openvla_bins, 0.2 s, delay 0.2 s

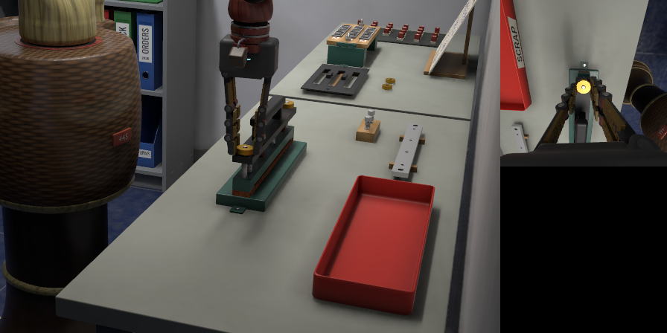R -8 -44 1360, -4 93 36, -98 -11 16, 27. Base. Camera 574, 5 -93 -36

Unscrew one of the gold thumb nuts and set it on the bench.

128 129 128 127 166 143 71 128 128 128
